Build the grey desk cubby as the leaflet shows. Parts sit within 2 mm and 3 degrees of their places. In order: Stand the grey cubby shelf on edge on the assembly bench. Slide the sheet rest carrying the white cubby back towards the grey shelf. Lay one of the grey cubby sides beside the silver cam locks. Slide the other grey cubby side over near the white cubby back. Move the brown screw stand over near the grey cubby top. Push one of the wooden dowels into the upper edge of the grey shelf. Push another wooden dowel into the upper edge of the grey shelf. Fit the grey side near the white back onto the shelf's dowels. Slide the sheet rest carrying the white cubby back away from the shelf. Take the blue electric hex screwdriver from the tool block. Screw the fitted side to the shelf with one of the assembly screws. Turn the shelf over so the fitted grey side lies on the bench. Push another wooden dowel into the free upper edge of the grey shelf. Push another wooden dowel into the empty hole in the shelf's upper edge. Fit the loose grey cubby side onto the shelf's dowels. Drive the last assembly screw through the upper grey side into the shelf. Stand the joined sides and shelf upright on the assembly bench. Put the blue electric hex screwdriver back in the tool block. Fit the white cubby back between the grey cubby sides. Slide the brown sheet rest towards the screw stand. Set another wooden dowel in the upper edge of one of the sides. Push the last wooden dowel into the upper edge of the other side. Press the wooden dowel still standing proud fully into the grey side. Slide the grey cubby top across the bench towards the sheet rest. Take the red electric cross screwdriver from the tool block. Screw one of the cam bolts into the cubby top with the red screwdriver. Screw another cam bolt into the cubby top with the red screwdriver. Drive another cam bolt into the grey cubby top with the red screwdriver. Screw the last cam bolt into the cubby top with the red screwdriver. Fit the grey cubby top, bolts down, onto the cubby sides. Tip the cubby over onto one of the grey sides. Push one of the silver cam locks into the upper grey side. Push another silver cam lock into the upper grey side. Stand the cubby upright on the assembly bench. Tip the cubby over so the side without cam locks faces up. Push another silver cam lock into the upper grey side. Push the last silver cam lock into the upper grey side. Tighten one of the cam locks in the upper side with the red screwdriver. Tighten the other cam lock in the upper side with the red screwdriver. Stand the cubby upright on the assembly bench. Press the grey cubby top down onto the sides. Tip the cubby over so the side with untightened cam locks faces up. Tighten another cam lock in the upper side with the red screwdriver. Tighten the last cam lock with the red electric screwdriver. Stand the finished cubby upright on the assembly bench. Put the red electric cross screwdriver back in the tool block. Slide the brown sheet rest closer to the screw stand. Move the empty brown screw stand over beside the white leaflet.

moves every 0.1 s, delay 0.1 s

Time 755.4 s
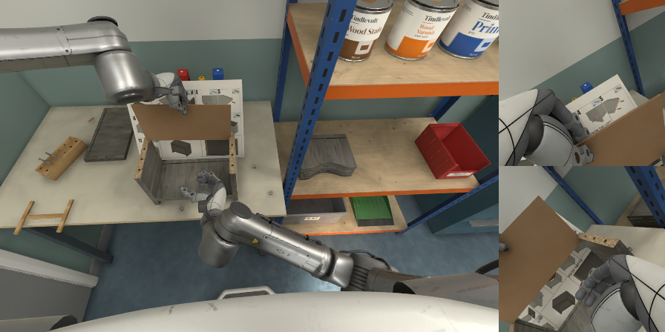C556 R459648333419525553559531575046t514520634i525582635m506582635r488583631e568643267 L453615375516598511499511401000t517457633i525444635m505446634r489447630e374540302 E495556

L501498499t501450466
Lt501450466
L501499499500500498500t501450466
Lt501450466
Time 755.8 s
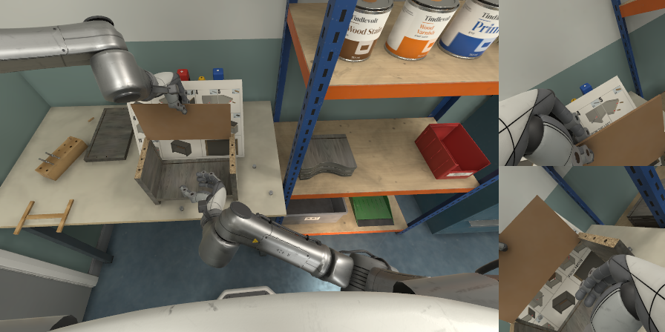C556 R459648333419525553559531575046t514520634i525582635m506582635r488583631e568643267 L453615375518598511498511401000t517457633i525444635m505446634r489447630e373540301 E495556

Lt501450466
L502498499t501450466
Lt501450466
Lt501450466
L502499498501500500500t501450466
L502499497t501450466
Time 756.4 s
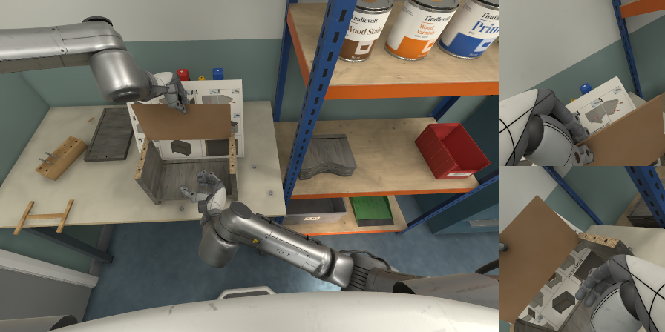C556 R459648333419525553559531575046t514520634i525582635m506582635r488583631e568643267 L453615375519598510499511401000t517457633i525444635m505446634r489447630e373540301 E495556

L501499497501500499500t501450466
Lt501450466
L501499499501500499500t501450466
L501499499t501450466
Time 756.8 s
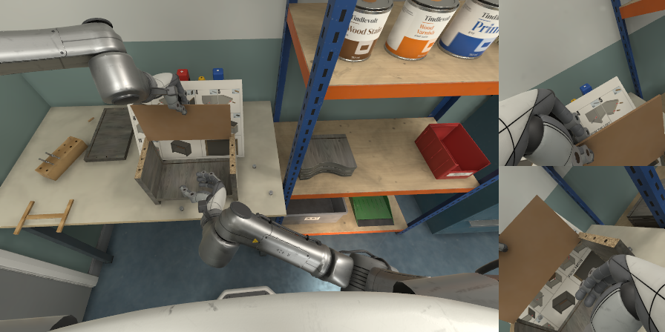C556 R459648333419525553559531575046t514520634i525582635m506582635r488583631e568643267 L453615375519598511498512401000t517457633i525444635m505446634r489447630e373540300 E495556

L501500499500500498500t501450466
L500500499500500498500t501450466
L500500499t501450466
L500500498501500498500t501450466
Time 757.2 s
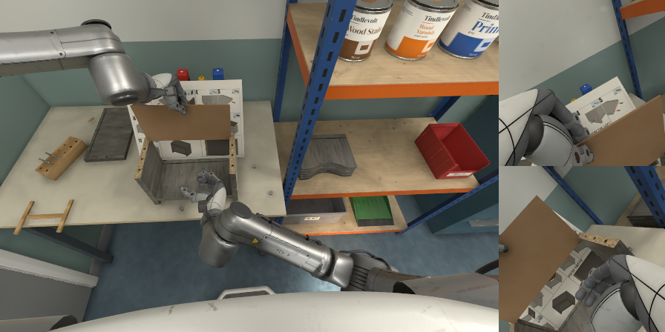C556 R459648333419525553559531575046t514520634i525582635m506582635r488583631e568643267 L452615375520597512499512401000t517457633i525444635m505446634r489447630e372541300 E495556

Lt501450466
Lt501450466
Lt501450466
Lt501450466
Lt501450466
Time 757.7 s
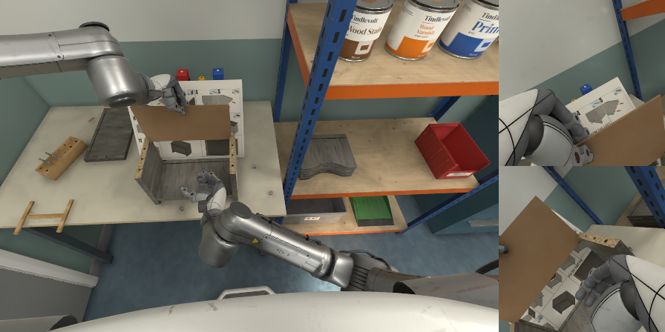C556 R459648333419525553559531575046t514520634i525582635m506582635r488583631e568643267 L452616375521597512499513401000t517457633i525444635m505446634r489447630e371541299 E495556

Lt501450466
Lt501450466
L501502499500500499500t501450466e502499502
L500508499500500498500t501450466m500514492e502502502
L501513499t501450466e501510502
L501516499t501450466m500513493
L501518499500500499500t501450465m497509495
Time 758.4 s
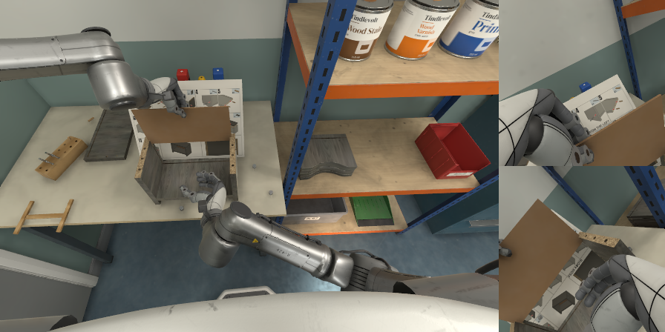C556 R459648333419525553559531575046t514520634i525582635m506582635r488583631e568643267 L452619375522597512499512401000t517457633i525445635m508445634r489447630e371542300 E495556

L501522498t501450465m498511494
L501524499t501450466m501516490
L501526499t501450466
L502526499t501450466m500515491
